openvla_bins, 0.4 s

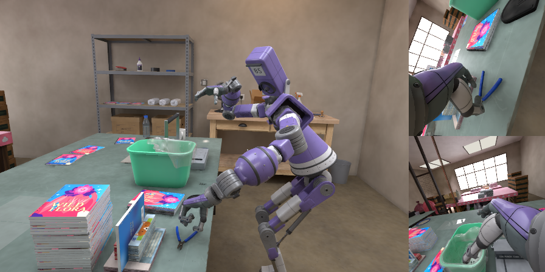R 9 -205 1420, -39 74 -55, -92 -33 21, 96, tips 15 -12 123, 21 106 124, 4 106 125, -13 107 122. L -53 322 869, -29 95 -11, 81 19 -56, 13, tips 17 -27 107, 18 -67 108, 6 -43 74, -10 -40 66. Camera 548, 2 -97 -22

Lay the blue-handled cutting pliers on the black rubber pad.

128 128 128 128 128 128 255 128 128 128 128 128 128 128 128 128 128 128 128 129 135 130 127 129 128 35 128 128 128 128 128 128 128 128 128 128 128 128
